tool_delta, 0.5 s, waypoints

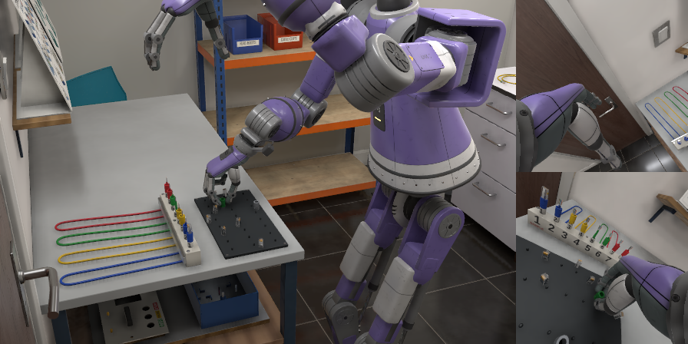R -92 754 1348, 0 100 0, -99 0 -16, 10, tips 15 35 124, 24 60 125, 7 59 125, -10 40 66. L -113 277 968, 0 100 0, 94 0 35, 96, tips 15 12 123, 21 -106 124, 4 -106 125, -13 -107 122. Base. Camera 773, 0 45 89, 100 1 0

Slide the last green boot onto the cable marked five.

R500500500500500500490t501507498i499497499m500496499r500500498 L500500500 B500500500
